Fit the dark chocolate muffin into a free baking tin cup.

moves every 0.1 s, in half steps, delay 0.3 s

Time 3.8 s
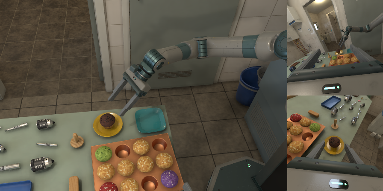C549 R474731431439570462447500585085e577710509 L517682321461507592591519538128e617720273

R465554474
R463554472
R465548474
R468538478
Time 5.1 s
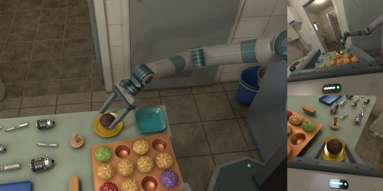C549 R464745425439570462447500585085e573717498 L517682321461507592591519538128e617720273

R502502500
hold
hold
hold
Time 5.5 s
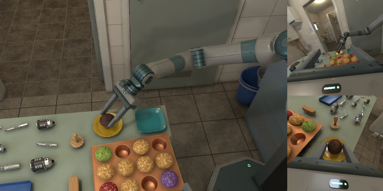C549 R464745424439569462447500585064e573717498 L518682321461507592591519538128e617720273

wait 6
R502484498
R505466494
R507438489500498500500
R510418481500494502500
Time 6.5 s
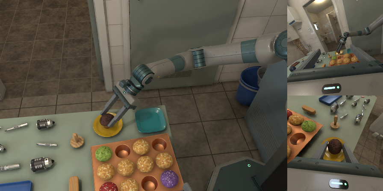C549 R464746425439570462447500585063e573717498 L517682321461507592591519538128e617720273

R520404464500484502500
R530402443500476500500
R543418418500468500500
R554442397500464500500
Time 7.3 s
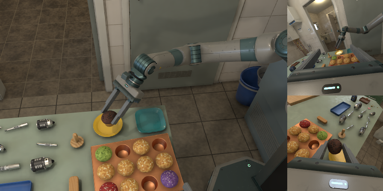C549 R471725410447570452432500574063e565709495 L517682321461507592591519538128e617720273

R543518420498480500500
R533520441
R522514464
hold
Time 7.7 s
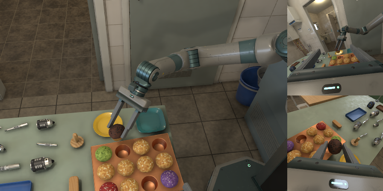C549 R479726393456569443420500561063e562712488 L517682321461507592591519538128e617720273

hold
hold
hold
R502514500
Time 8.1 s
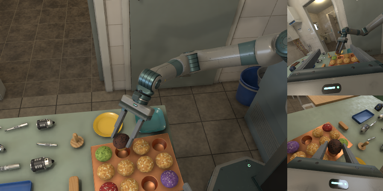C549 R482728387459569441418500558063e562713486 L517682321461507592591519538128e617720273

R504532500
R504556500
R504568500
R504568500
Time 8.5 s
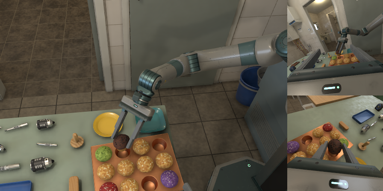C549 R483730386459569441418500558063e563714486 L517682321461507592591519538128e617720273

R504558500
R502546500
R502536500
R502522500
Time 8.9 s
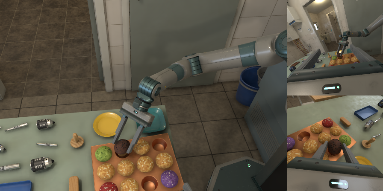C549 R483741386459569441418500558063e566718486 L517682321461507592591519538128e617720273

hold
R502502500
hold
hold
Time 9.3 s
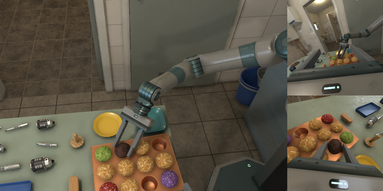C549 R483746386459569441418500558063e568720486 L517682321461507592591519538128e617720273

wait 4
R502500500500498500513
hold
hold
hold
R504490502
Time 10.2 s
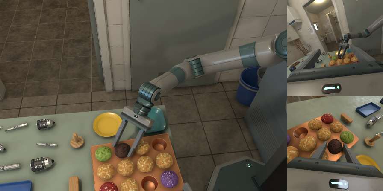C549 R483746387459569441418500557076e568720486 L518682321461507592591519538128e617720273

R509474509
R516446520e494486513
R525416533
R533396544500500500521
R540386553
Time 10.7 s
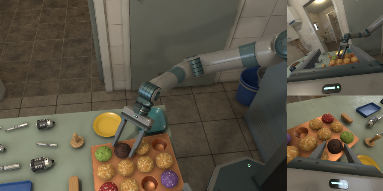C549 R483744387459569441418500557076e568719487 L517682321461507592591519538128e617720273

R544384559500500500522
R546386561
R540396557500500500510
R533414546
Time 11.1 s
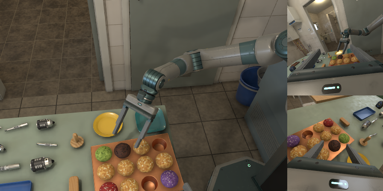C549 R488729394459569441418500557111e567712495 L518682321461507592591519537128e617720273

R525440531
R516466518
hold
hold
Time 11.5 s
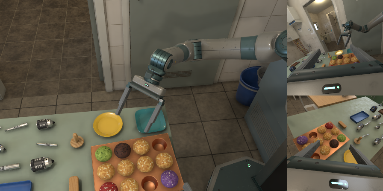C549 R494713403458569441418500558128e568705503 L518682321461507592591519538128e617720273

hold
hold
hold
hold
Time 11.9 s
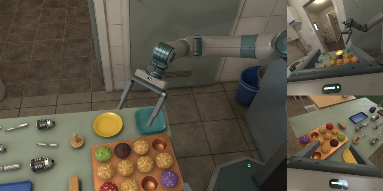C549 R495710404458569441418500557128e568704504 L517682321461507592591519538128e617720273

hold
hold
hold
hold
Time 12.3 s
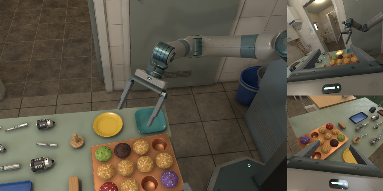C549 R495710404458569441418500557128e568704504 L517682321461507592591519538128e617720273

hold
hold
hold
hold
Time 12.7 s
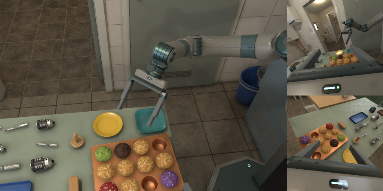C549 R495710404458569441418500557128e568704504 L517682321461507592591519538128e617720273

done
